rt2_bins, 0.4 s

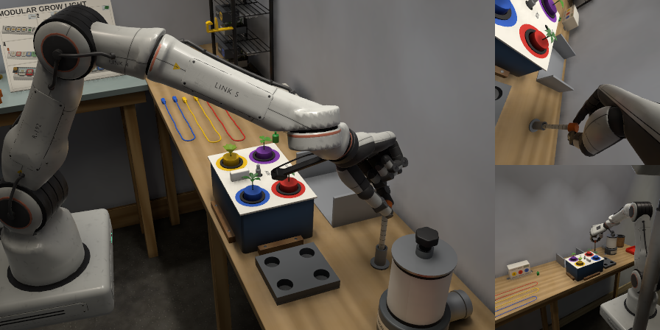R 746 -162 157, 50 -27 -82, 48 88 0, 4, tips 22 48 176, 22 84 178, 9 62 95, -14 58 84, -30 58 76. Base. Camera 303 -970 800, 17 83 -52, 97 -22 -3

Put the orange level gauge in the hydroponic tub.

0 111 156 180 130 128 147 255 128 128 128 128 128 128 128 129 125 128 130 126 128 129 127 128 128 128
